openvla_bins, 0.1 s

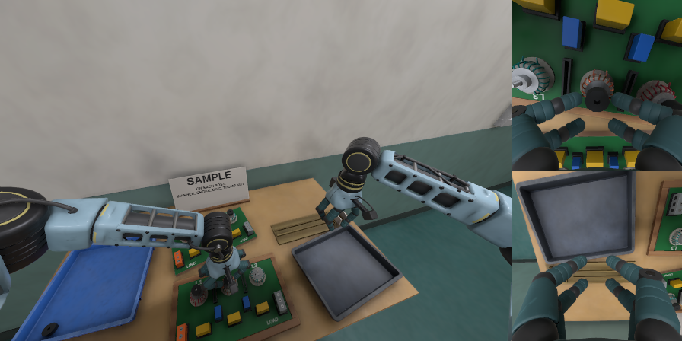R 231 146 504, 0 81 58, -96 16 -23, 24, tips 19 -20 131, 19 20 131, -19 20 131, -19 -21 131. L -87 316 509, 0 81 58, -89 26 -36, 31, tips 19 23 109, 19 -24 109, -19 -23 109, -19 23 109. Base. Camera 589, 0 -81 -58

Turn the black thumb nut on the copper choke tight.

128 128 128 128 128 128 56 128 128 128 128 128 128 128 128 128 128 128 128 125 129 126 128 96 105 70 128 128 128 128 128 128 128 128 128 128 128 128 128 128 128
